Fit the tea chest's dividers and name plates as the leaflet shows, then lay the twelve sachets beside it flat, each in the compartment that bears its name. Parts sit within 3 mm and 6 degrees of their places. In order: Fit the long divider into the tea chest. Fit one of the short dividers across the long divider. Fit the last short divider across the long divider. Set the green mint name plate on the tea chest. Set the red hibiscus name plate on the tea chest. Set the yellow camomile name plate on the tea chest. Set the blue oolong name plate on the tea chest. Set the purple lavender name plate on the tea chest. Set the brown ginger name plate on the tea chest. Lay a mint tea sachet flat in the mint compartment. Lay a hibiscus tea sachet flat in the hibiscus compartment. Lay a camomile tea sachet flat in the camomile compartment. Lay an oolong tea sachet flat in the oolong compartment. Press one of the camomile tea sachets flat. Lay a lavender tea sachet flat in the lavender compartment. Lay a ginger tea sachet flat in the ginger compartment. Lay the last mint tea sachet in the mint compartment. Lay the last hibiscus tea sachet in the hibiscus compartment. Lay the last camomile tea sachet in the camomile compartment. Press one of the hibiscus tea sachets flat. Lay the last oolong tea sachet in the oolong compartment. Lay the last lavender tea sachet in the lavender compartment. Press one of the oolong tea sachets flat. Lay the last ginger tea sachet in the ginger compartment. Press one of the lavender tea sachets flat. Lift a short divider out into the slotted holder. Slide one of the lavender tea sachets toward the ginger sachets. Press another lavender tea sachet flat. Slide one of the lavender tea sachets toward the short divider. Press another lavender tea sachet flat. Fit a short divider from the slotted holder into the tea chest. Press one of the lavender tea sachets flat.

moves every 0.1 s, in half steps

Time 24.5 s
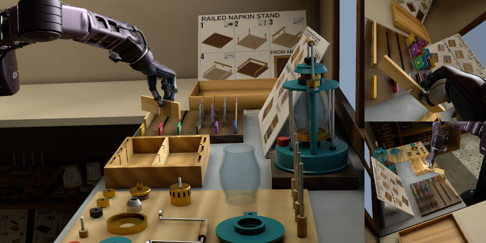C514 R486579624508599491583498556002t513531604i520545605m506546605r492535548l482534544e426518561

R500496405498456497500
R501496406498458497500
R500496405499458498500
R500494405497456499500
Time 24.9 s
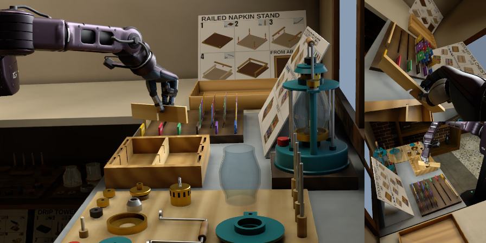C514 R487578608512599493567497574002t513531604i520545605m506546605r492535548l482534544e415524552

R500494405497456499500
R500496407496456498500
R499498406498456497500
R500500405498456497500
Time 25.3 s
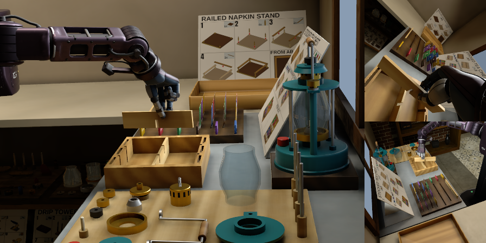C514 R487577587514599496541498591002t513531604i520545605m506546605r492535548l482534544e410528549

R501506406499456498500
R500514412497460499500t501509497m499496498r500501499l500501499e529502515
R500524433497468499500
R501528457496480498500
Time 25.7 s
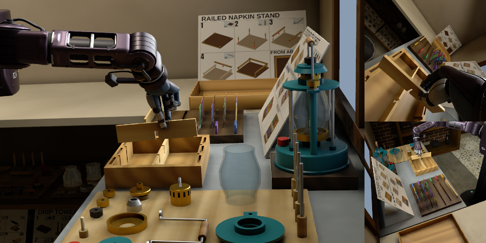C514 R488579572516599499519498598002t513531604i520545605m506546605r492535548l482534543e414529551

R499522479497490499500
R498510494
hold
hold
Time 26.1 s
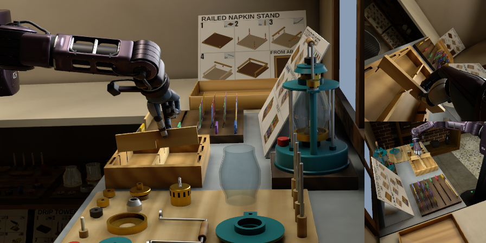C514 R488583568516599499512499599002t513531604i520545605m505546605r492536547l482535543e416530552

hold
R499502503504502500500
R499506503509504499500
R499508503
R498508501
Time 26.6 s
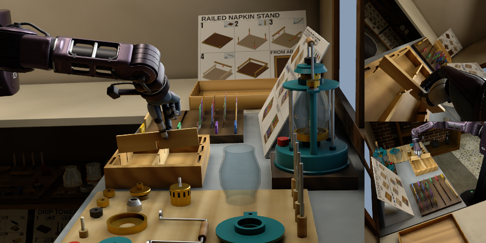C514 R488584568516599503514495599002t513531604i520545605m505546605r492536547l482535543e416531552

R498506501
R498506501
R498504501
R499506498
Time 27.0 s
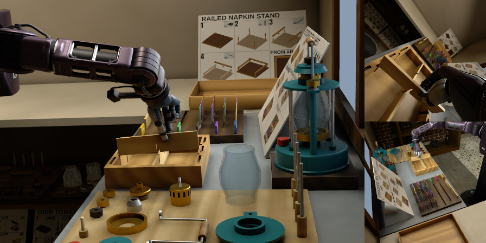C514 R488585568516599503514495599002t513531604i520545605m505546605r492536547l482535543e416532552

R498504497
R497506495
R496504500
R494506506501500502500
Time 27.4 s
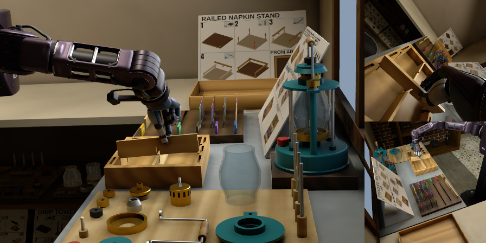C514 R488587567516599503514495599002t513531604i520545605m505546605r492536547l482535543e416532552

R495506508500500504500
R499506506502500506500
R501504502
R499504498500500504500
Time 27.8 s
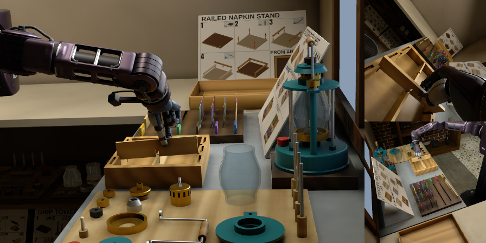C514 R487588568513599504514494599002t513531604i520545605m505546605r492536547l482535543e417533553

R499502498
R499502498499500503500
R503504501500500504500
R504504502500500504500
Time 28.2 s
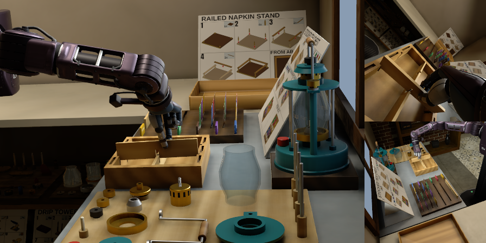C514 R488589567511599504514494599002t513531604i520545605m505546605r492536547l482535543e419533554

R502504503500500504500
hold
hold
hold
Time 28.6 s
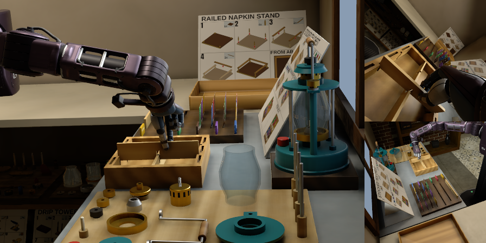C514 R488590567509599504514494599002t513531604i520545605m505546605r492536547l482535543e420534555

R498504501
R498510501498500501500
R497512502
R499510503
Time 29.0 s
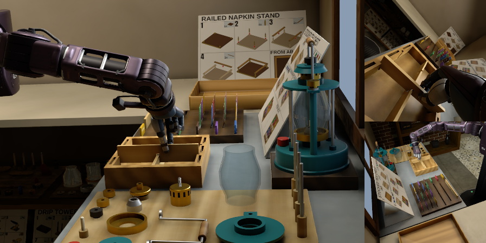C514 R488591567509600504514495599002t513531604i520545605m505546605r492536547l482535543e421534555

hold
R501502502
R497500502
R495500503
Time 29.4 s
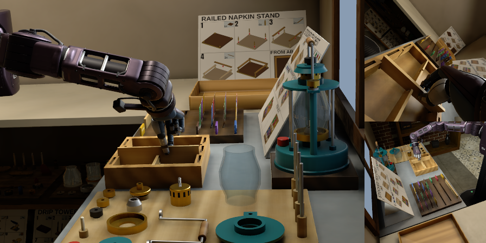C514 R488592567509600504514495599002t513531604i520545605m505546605r492536547l482535543e421535555

R495500503
R499500506
R499502503
R500502500
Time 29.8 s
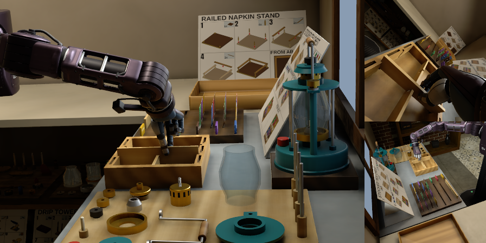C514 R488593567509600504514495599002t513531604i520545605m505546605r492536547l482535543e421535555

hold
R498500501
hold
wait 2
R498506501
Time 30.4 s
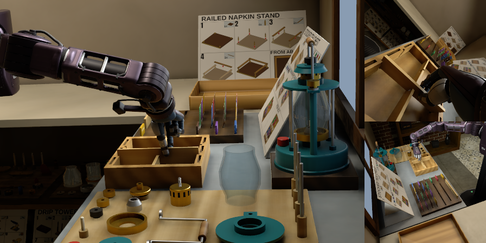C514 R488593567509600504514495599002t513531604i520545605m505546605r492536547l482535543e421535555

R498514501t501507498i499496499m500497498
R499520503503500501500t500502499i500499499m500499499
R499518503t500499500i500501500m500501500
R499512503t500497500i500503500m500503500
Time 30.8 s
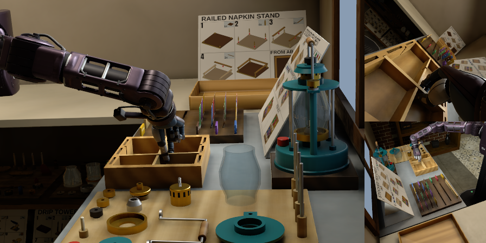C514 R488597567508600505514494599005t513529604i521546606m505547605r492536547l482535543e422537556

Rt500495500i500505500m500505500
R497498502t500493500i500509500m500508500r500500503l500500502
Rt500496500i500507500m500506500r500499503l500499503
R498494501r500500504l501498505
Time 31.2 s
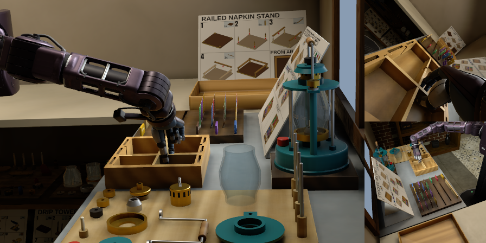C514 R488597567508600505514494599018t512524604i521554605m505554605r492535550l482534545e422537556

R498488501r500500503l500499503
R499472503r500500503l500500503
R497454507500502500500l500500501
R495434522500508500500r500500502l500500501
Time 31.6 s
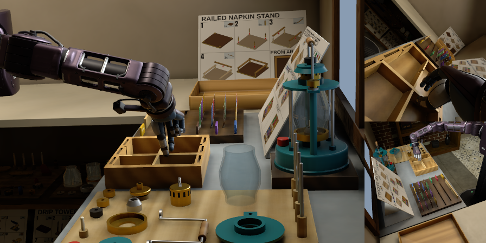C514 R488591568508600505515494599019t513524604i520555606m505555605r492535553l482533548e421535555

R491422541500516500500l500500501e462458477
R488432570499528503500
R485454591500538504500r500499501
R485478602502542503500
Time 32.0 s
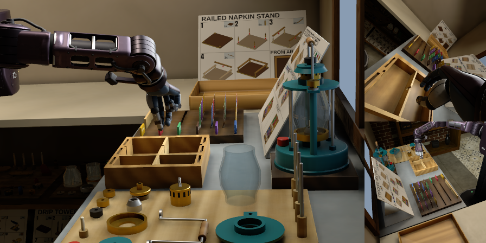C514 R486580580507600503533495594019t513524604i520555606m505555605r492535554l482534549e414529551

R484492605502544503500r500499501l501499501
R484500605502542503500
R484504605502542503500
R484508605504544502500
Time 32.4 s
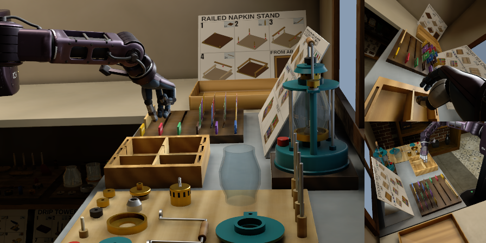C514 R483580600506600501558495581019t513524604i520555606m505555605r492534555l482533550e410528549

R484508605504544502500
R484508605502544503500
R484506605501544502500
R486508607501544502500
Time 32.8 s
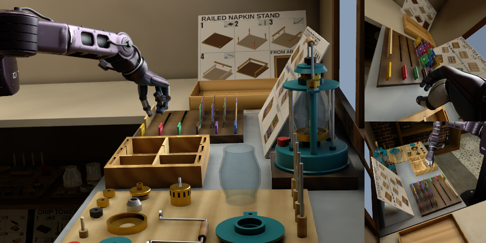C514 R480582619505600500578496562019t513524604i520555606m505555605r492534555l482533550e417524553

R486508604502544503500
R488508603502544503500
R488506603502544503500e582488583
R486506604501544502500e582490594
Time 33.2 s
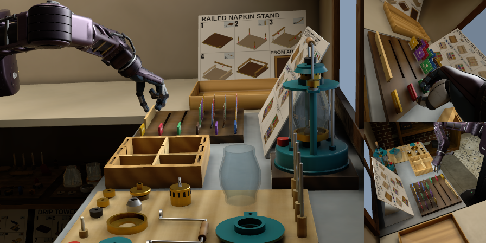C514 R478584638503600500593497538019t513524604i520555606m505555605r492534555l482533550e432522566

R486508604501544502500e579484608
R484510605502544503500e574484622
R484510605502544503500e563468638
R483514603502544503500e549458649
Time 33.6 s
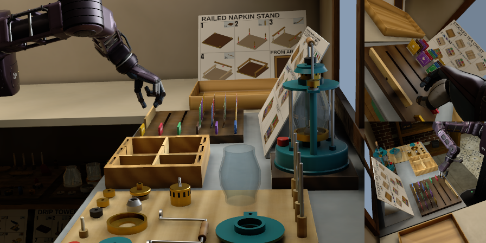C514 R475585655501600500599499514019t513524604i520555606m505555605r492534555l482533550e446518588

R485518598501542502500e532454658
R489522579501532502500e517466630
R492522555500522500500e508488590
R494516528500512500500
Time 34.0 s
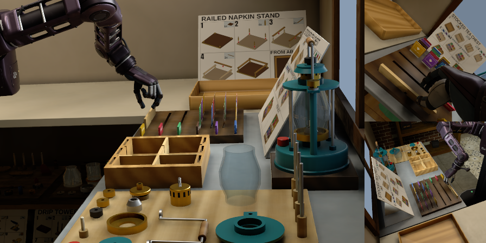C514 R473589671500600500600500492019t513524604i520555606m505555605r492534555l482533550e450512613

hold
hold
hold
R500512500
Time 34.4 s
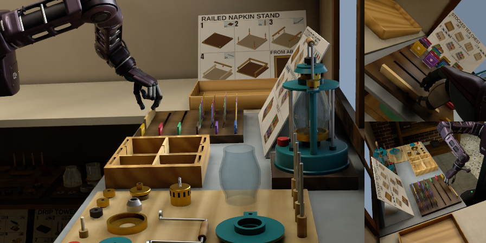C514 R473590672500600500599500489019t513524604i520555606m505555605r492534555l482533550e450512615

R500526500t500505500i499494500m500496500
R500534500
R500532500i500494500m500496500
R500520500t500504500i500494499m500495500
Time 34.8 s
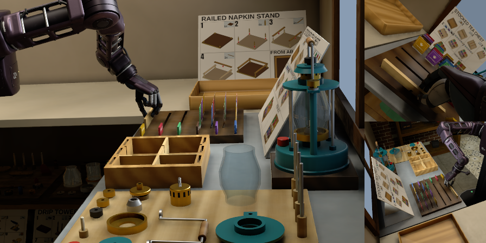C514 R473596672500600500599500489009t513528604i520549606m505551605r492534555l482533550e451516616

Rt500504500i500494500
Rt500504500i500494500m500495500
Rt500499500i500500499m500495500
Ri499501499m500495500
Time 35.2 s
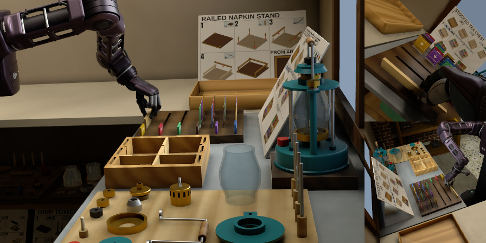C514 R473597672500600500599500489004t513529605i520545606m506545606r492534555l482533550e452517616

Rt500505499i499496499m500500499
Rt501512497i499493499m500499499r500500499l500500499
Rt501514496i499492498m499498498r500500497l500500498
Rt501511496l501500498
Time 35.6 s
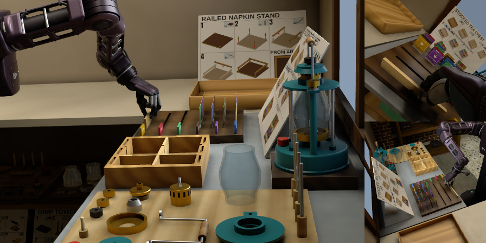C514 R473597672500600500599500489002t513531605i521545606m505546605r492534553l482533549e452517616

R498498501i498492497m499496498l501500498
R498484501t501510497m500496498r500500498l501500498
R498466501r500500498l500500498
R497452499502498499500e489462490
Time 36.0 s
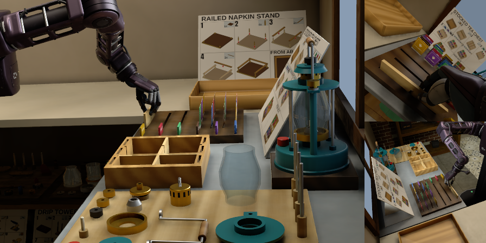C514 R473593671500600500599500489002t513530605i521544606m505545605r492534551l483533546e451516615

R498444494499494498500m500497499r500500498l500500498e484448486
R503444472499484498500e479446456
R507446448499472498500e473454422
R511458429499464498500r500501498l500501499e469468396
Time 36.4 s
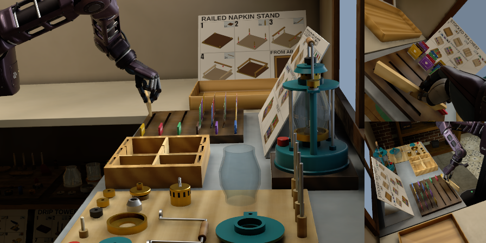C514 R475583665501600500600499502002t512530605i521544606m505546605r492534549l482533545e448506608

R512470423499460498500
R513482420497458499500e464512381
R512490423499460498500e460534376
R514494422499460498500r499501499l500501499e455542382
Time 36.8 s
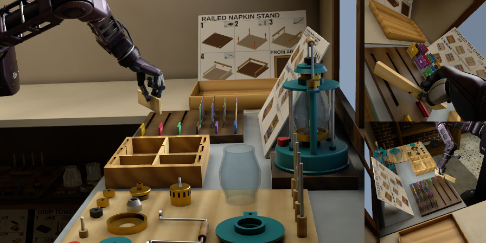C514 R477580650502600500596498528002t512530605i521544606m506546605r492535548l482534544e441507586

R514496422499458498500e448546390
R514498422497458499500e444546403
R514498422496458498500e443542415
R514498422496458498500e443538427
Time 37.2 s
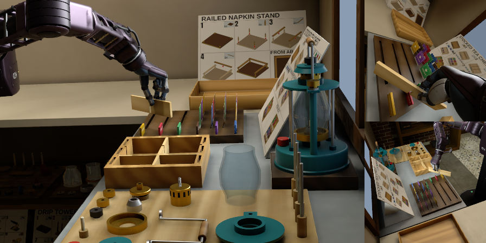C514 R480580635503600499585498553002t512530605i521544606m506546605r491535547l482535543e431515567

R514498422498458497500e444528439
R514498422499458498500e449522450
R514496422499458498500
R514496422496458498500
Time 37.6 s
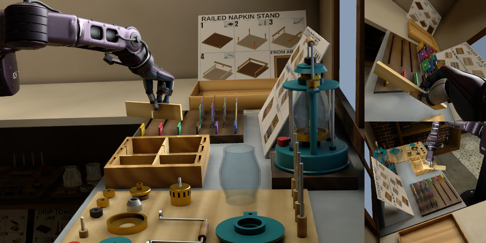C514 R483579622504600500570497571002t512530605i521544606m506546605r491535547l482535543e422520557

R512498423496458498500t503511497r500501499
R512498423498458497500
R512498423499458498500
R512498423499458498500
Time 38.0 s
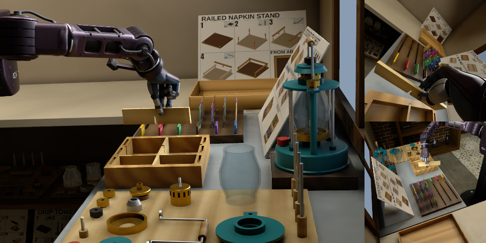C514 R486579607505600500549497587002t513530605i521544606m506546605r491536547l482535543e417526553

R514500422497456499500
R513504425498456497500
R513508428498458497500
R510514439498466497500e523510514
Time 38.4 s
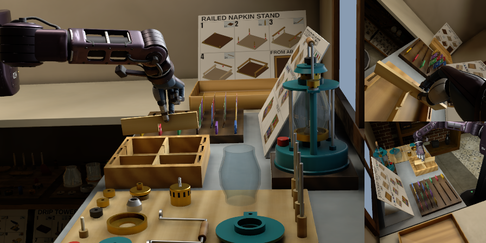C514 R489580590506600501520497598002t513530605i521544606m506546605r491536547l482535543e419529554

R507518455497476499500e521504515
R504514476497486499500
hold
hold
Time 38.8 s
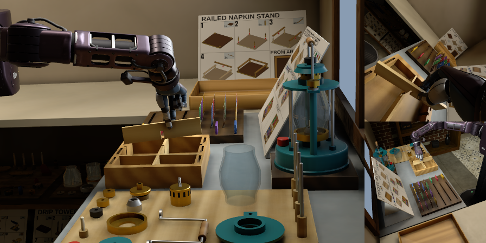C514 R490582585507600501512498599002t513530605i521544606m506546605r491536547l482535543e422530556

hold
R498502504500506500500
R498504504500514500500i497492497
R498506504500518500500
R498504504500518500500
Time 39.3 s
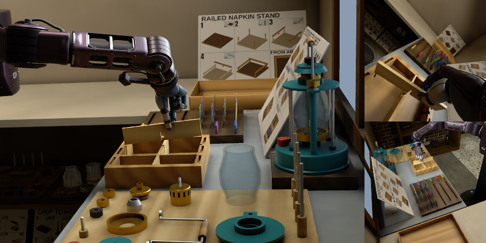C514 R490583586507600501519498598002t513531605i520544606m506546605r491536547l482535543e421530555

R498506504
R499506503
R498506501
R500504500
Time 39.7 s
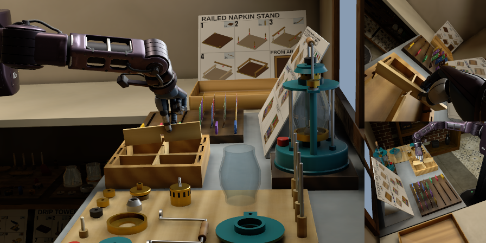C514 R490585586506600500523498597002t513530605i520544606m506546605r491536547l482535543e420530554

R499504498
R499504498
R498506497
R497506495
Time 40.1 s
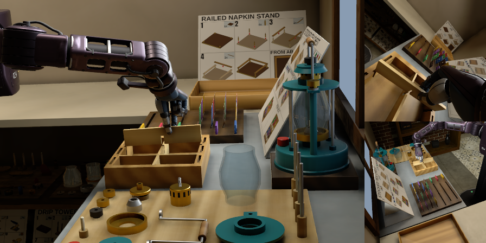C514 R490586585507600501523498597002t513530605i520544606m506546605r491536547l482535543e420531554

R496506500
R494506506498502501500
R495506508498500504500
R499506506500500507500
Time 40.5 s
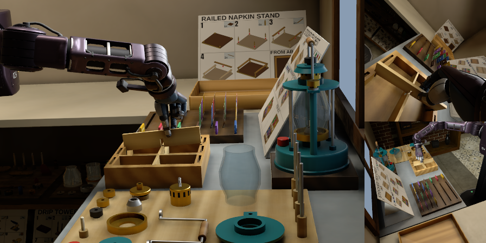C514 R489587585506600500524499597002t513530605i520544606m506546605r491536547l482535543e420531554

R499504503
R500504500
R498502497499500503500
R501502497
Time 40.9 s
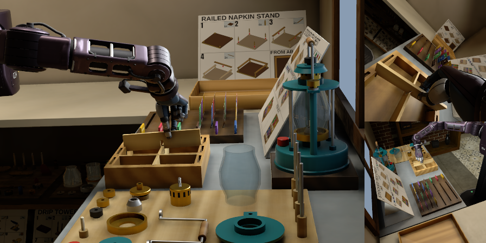C514 R490588585503600500524499597002t513530605i520544606m506546605r491536547l482535543e421532555

R503504501500500504500
R504506502502500506500
hold
hold
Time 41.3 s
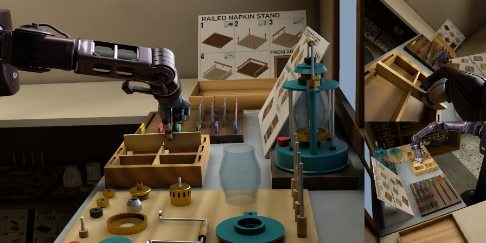C514 R490589585499600501524499597002t513530605i520544606m506546605r491536547l482535543e423532557

hold
R498504504498500501500
R499510506499500503500
R499512506
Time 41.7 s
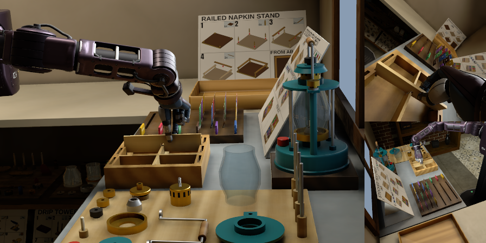C514 R490591585498600501524500597002t513530605i520544606m506546605r491536547l482535543e424533557

R499510503
R499506503
hold
R498500504
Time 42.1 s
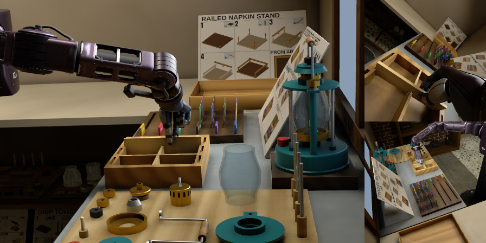C514 R490592585498600501524500597002t513530605i520543606m505546605r491536547l482535543e424533558

R495500503
R497502502
hold
R500504500
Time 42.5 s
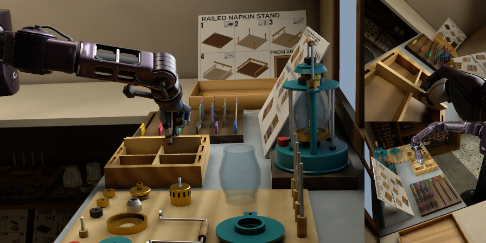C514 R490592585498600501524500597002t512530605i520543606m505546605r491536547l482535543e424533557

hold
R500504500t504511496
R498502501
hold
hold
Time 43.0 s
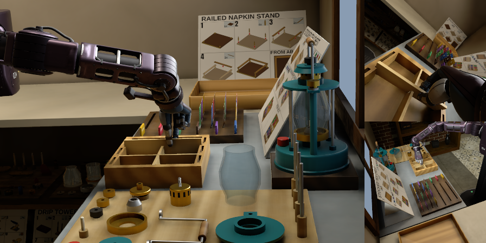C514 R490593585498600501523500597002t513530605i520543606m505546605r491536547l482535543e424534558

hold
R498506501
R498514501502500499500t502508498i499494498m500497499
R498520501t501503499i500498499m500499499
